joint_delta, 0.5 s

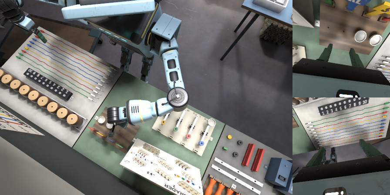R joints 144 67 -84 115 -62 115 -125, 362 -337 381, 0 0 -100, 0 -100 0, 110. L joints 116 42 -102 98 91 -80 55, 516 225 106, 1 1 -100, -1 -100 -1, 55. Torso joints 442. Base. Camera 584 440 1107, -27 -15 -95, -48 88 0

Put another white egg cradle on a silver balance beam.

R501500500500501500501500 L456367503368489525505500 B500500500
